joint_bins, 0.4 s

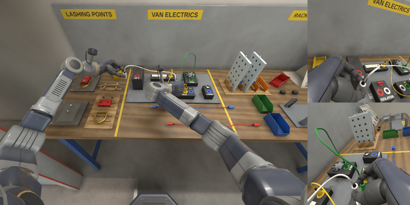R joints 0 55 -59 58 -19 -93 152, 691 -123 113, 80 -4 -60, -1 -100 6, 4, tips 14 33 124, 16 60 125, 6 44 64, -10 43 57, -22 41 52. L joints 40 65 -59 62 91 -53 18, 678 158 197, 3 -77 -64, -100 1 -5, 4, tips 15 -33 124, 16 -60 125, 7 -44 64, -10 -42 57, -22 -41 51. Torso joints 554. Base. Head 0 49. Camera 113 1 612, 66 0 -75, 0 -100 0

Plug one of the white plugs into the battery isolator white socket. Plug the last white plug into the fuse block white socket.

124 122 128 114 124 140 139 0 128 129 128 128 127 128 128 128 128 128 128 128 128 128 128 128 128 128 128 128 128 128 0 128 128 128 128 128 128 128 128 128 128 128 128 128 128 128 128 128 128 128 128 128
